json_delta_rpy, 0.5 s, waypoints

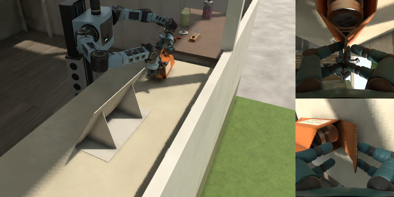R 469 -103 87, 4 52 -85, -6 -85 -52, 40, tips 19 -28 112, 19 28 112, -19 28 112, -19 -28 113. L 482 69 142, -6 -81 -58, 100 -8 0, 10, tips 19 17 111, 19 -9 122, -19 -7 107, -19 7 106. Base. Camera 780 -1515 905, -20 79 -58, 97 25 1

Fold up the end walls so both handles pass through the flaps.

{"right": {"position": {"x": 3.3, "y": 55.2, "z": 41.9}, "rotation": {"roll": 5.4, "pitch": -0.4, "yaw": -0.1}, "thumb": {"thumb_x": 0.0, "thumb_y": -0.4, "thumb_z": 0.0}, "index": {"index_x": 0.0, "index_y": -0.3, "index_z": 0.3}, "middle": {"middle_x": 0.0, "middle_y": -0.2, "middle_z": 0.3}, "ring": {"ring_x": 0.0, "ring_y": -0.1, "ring_z": -0.1}}, "left": {"position": {"x": 0.1, "y": 1.2, "z": 0.3}, "rotation": {"roll": -0.2, "pitch": 0.0, "yaw": 0.0}, "grip": 0.08, "thumb": {"thumb_x": 0.0, "thumb_y": -0.4, "thumb_z": -0.5}, "index": {"index_x": 0.0, "index_y": 1.0, "index_z": -0.5}, "middle": {"middle_x": 0.0, "middle_y": 12.3, "middle_z": -11.5}, "ring": {"ring_x": 0.0, "ring_y": -12.2, "ring_z": -11.5}}}
